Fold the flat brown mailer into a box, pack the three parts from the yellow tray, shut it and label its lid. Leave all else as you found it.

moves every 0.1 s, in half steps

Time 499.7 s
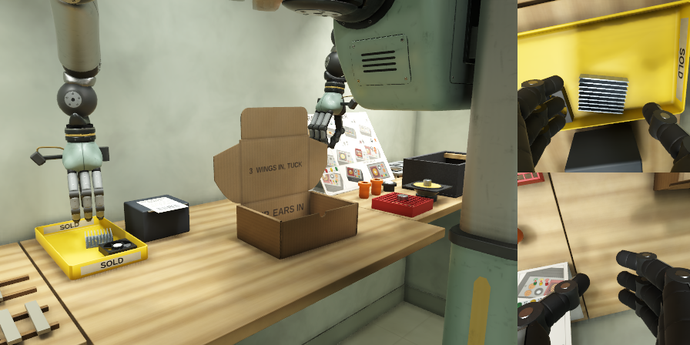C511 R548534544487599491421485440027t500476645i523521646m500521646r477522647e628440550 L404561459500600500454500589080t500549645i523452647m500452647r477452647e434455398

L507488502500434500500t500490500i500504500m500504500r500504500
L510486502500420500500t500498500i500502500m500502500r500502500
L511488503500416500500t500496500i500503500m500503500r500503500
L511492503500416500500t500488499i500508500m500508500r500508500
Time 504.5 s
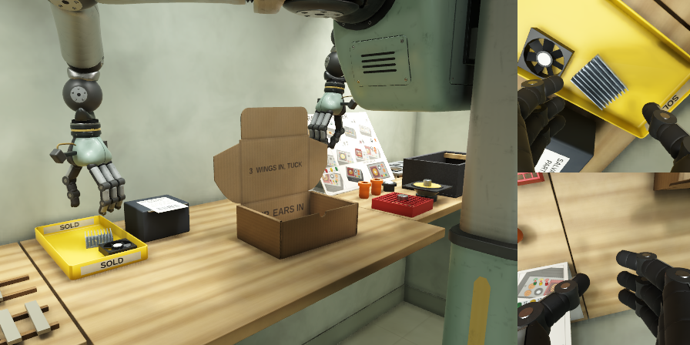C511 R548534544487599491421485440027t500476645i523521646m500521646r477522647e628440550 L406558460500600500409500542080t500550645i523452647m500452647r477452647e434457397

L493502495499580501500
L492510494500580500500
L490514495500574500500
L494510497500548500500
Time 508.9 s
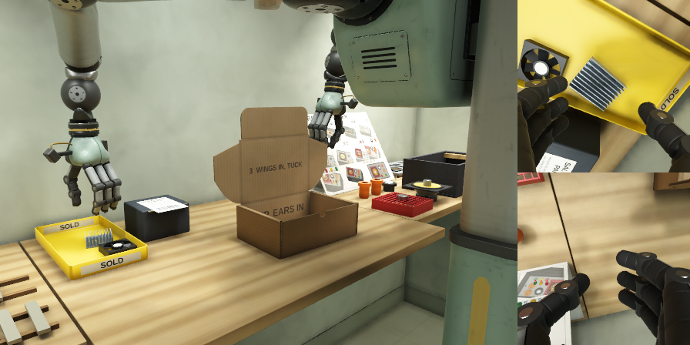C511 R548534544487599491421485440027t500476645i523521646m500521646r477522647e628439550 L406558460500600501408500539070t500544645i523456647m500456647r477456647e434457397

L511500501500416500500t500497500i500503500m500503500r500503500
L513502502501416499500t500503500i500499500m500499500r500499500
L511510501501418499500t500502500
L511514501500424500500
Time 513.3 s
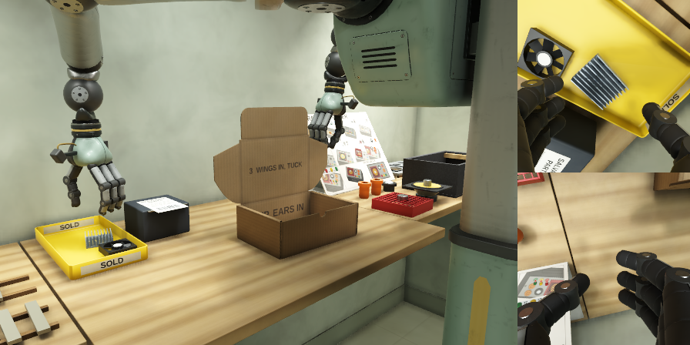C511 R548534544487599491421485440027t500476645i523521646m500521646r477522647e628439550 L407558460500600500407500536080t500549645i523452647m500452647r477452647e434457397

L492502494499584501500
L490510495499584501500
L490514495500576500500
L494508497501548501500
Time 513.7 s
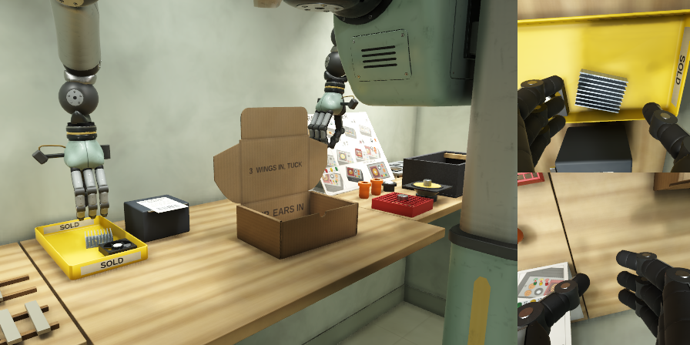C511 R548534544487599491421485440027t500476645i523521646m500521646r477522647e628439550 L404560459500600500450500587080t500550645i523452647m500452647r477452647e434455399

L500502497501518501500
hold
hold
L504492499500464500500t500498500i500502500m500502500r500502500
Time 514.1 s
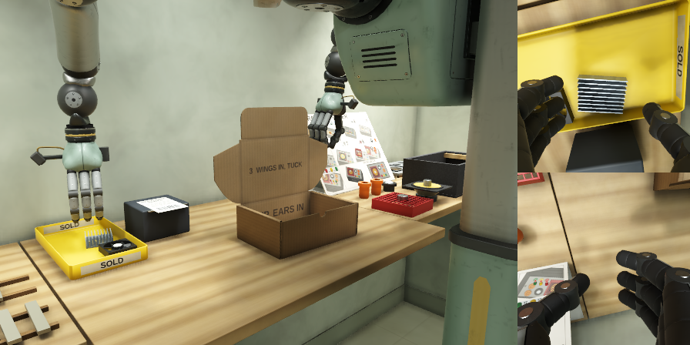C511 R548534544487599491421485440027t500476645i523521646m500521646r477522647e628439550 L404561459500600500457500590080t500550645i523452647m500452647r477452647e434455399

L508486500500428500500t500497500m500501500r500501500
L510486502500416500500t500489500i500505500m500505500r500505500
L510490502501416499500t500498500i500502500m500502500r500502500
L510492502501414499500t500493500i500504500m500504500r500504500e497506503
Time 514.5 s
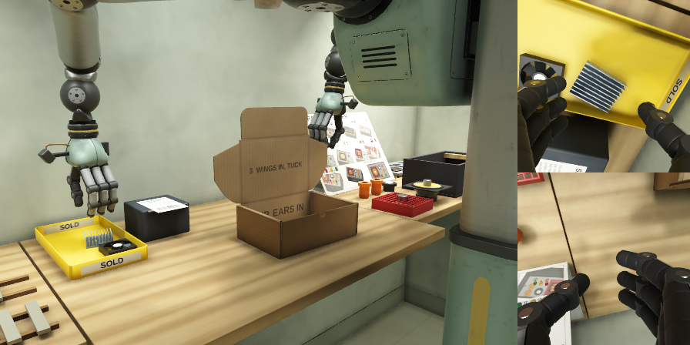C511 R548534544487599491421485440027t500476645i523521646m500521646r477522647e628439550 L405559460500600500420500559073t500545645i523455647m500454647r477454647e434457397

L511494501500414500500t500503500i500499500m500501500r500499500
L513498502500416500500i500499500m500499500r500499500
L513504502501416499500i500499500m500499500r500499500
L511510503501416499500
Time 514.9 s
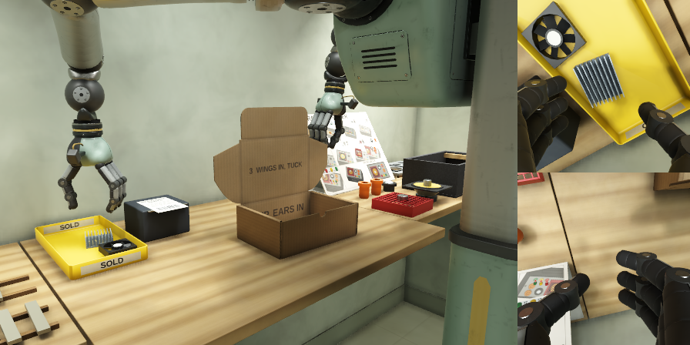C511 R548534544487599491421485440027t500476645i523521646m500521646r477522647e628439550 L407558460500600500400500500072t500545645i523455647m500455647r477455647e434460396

L513514502500420500500
L510510502500450500500
L506502500500482500500
hold
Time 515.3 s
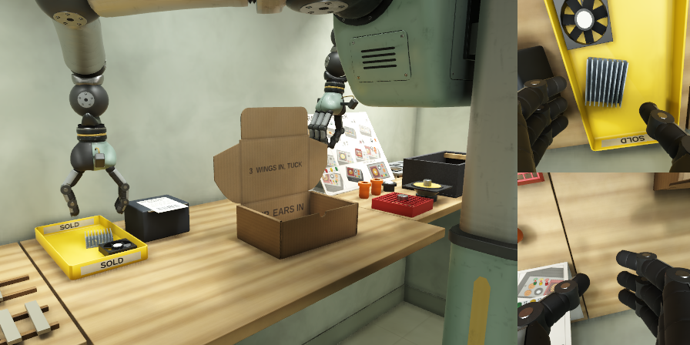C511 R548534544487599491421485440027t500476645i523521646m500521646r477522647e628439550 L409561461500600500411500455074t500546645i523455647m500455647r477455647e434462396

hold
L497492497500536500500t500502500i500498500m500498500r500498500
L494486497500570500500t500504500i500497500m500496500r500497500e498482510
L493486495500584500500i500497500r500497500e500478508
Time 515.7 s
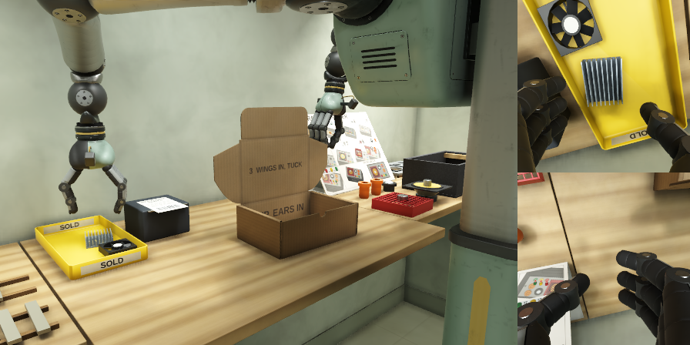C511 R548534544487599491421485440027t500476645i523521646m500521646r477522647e628439550 L408560461500600500404500472075t500547645i523454647m500455647r477454647e434461397

L496488496500584500500
L496492496500586500500
L493494495499584501500i500499500
L492500494499584501500
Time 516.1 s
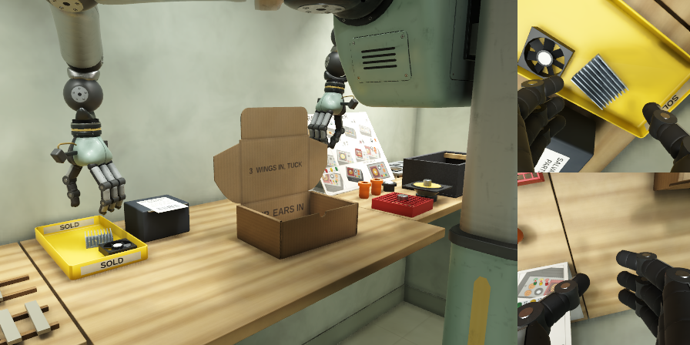C511 R548534544487599491421485440027t500476645i523521646m500521646r477522647e628439550 L406558460500600500409500541081t500550645i523452647m500452647r477452647e434457397

L490504495500584500500
L490508495500584500500
L493512495501578501500e501488513
L496510496501550501500e501492510
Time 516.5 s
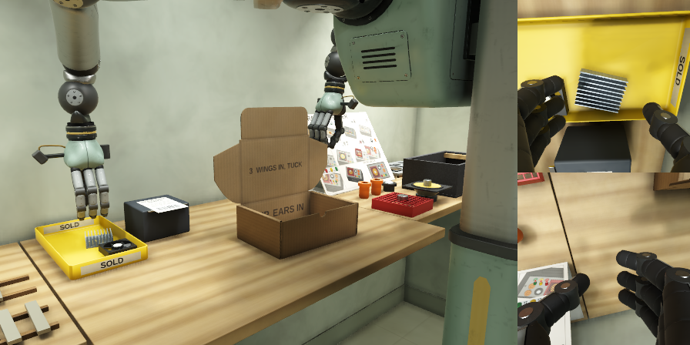C511 R548534544487599491421485440027t500476645i523521646m500521646r477522647e628439550 L404560459501600500443500582081t500550645i523452647m500452647r477452647e434455399

hold
hold
hold
L504492499500464500500t500498500i500502500m500502500r500502500
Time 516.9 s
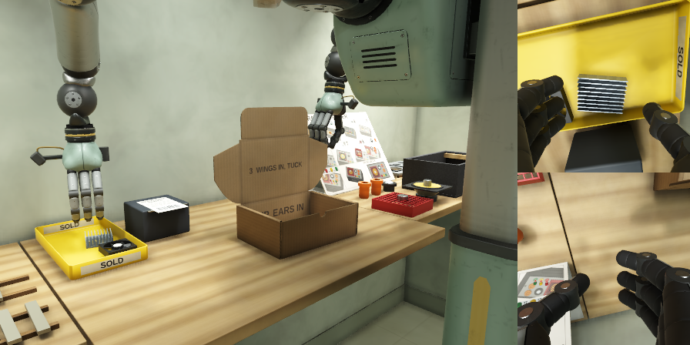C511 R548534544487599491421485440027t500476645i523521646m500521646r477522647e628439550 L404561459500600501456500590081t500550645i523452647m500452647r477452647e434455399

L508486500500430500500t500497500i500501500m500501500r500501500
L511486501500416500500t500489500i500506500m500506500r500506500
L510488502500418500500t500498500i500502500m500503500r500502500
L510492502501416499500t500493500i500504500m500504500r500504500
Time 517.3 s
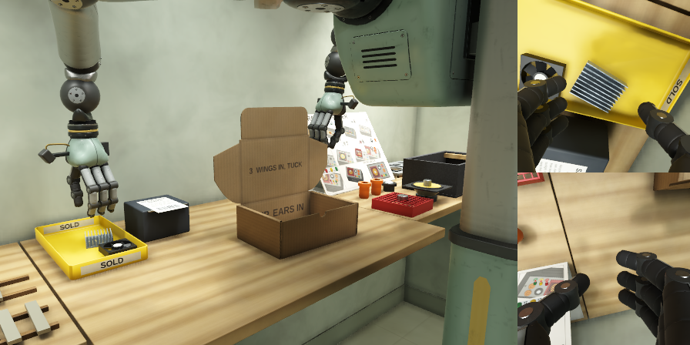C511 R548534544487599491421485440027t500476645i523521646m500521646r477522647e628439550 L405559459500600500415500553071t500544645i523455647m500455647r477456647e434457397

L510496502501414499500t500503500i500499500m500499500r500499500
L511500501500414500500t500502500m500499500
L511504503500416500500i500499500m500499500r500499500
L514510503501416499500e500510508
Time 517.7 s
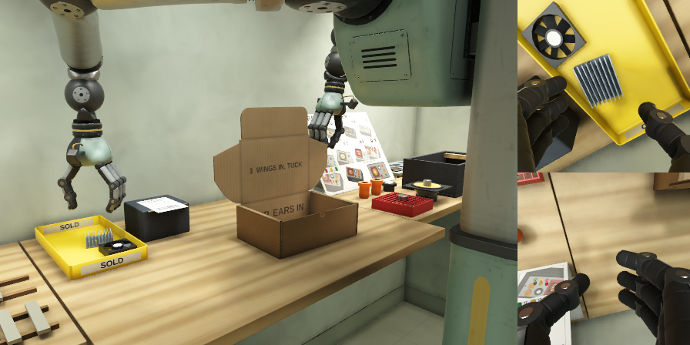C511 R548534544487599491421485440027t500476645i523521646m500521646r477522647e628439550 L407559460500600500400500492073t500546645i523455647m500455647r477455647e434460396

L511512503501422499500e501512507
L508508500500452500500
hold
L503498500500498500500
